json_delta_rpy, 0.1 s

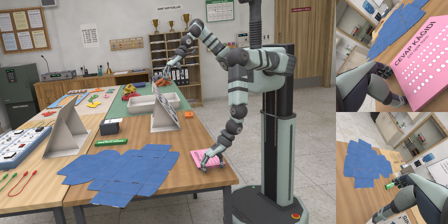R 483 -145 1139, 0 0 -100, 100 0 0, 81, tips 13 -10 103, 18 89 104, 3 90 105, -11 90 102. L 528 272 791, 1 0 -100, -97 24 -1, 64, tips 9 -1 104, 18 -77 105, 3 -78 105, -10 -78 102. Base. Camera 1076 1184 1355, -36 -89 -27, -91 40 -10

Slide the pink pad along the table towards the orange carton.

{"left": {"position": {"x": -5.3, "y": -13.5, "z": 0.1}, "grip": 0.77, "thumb": {"thumb_x": 1.1, "thumb_y": -0.6, "thumb_z": 0.7}}}
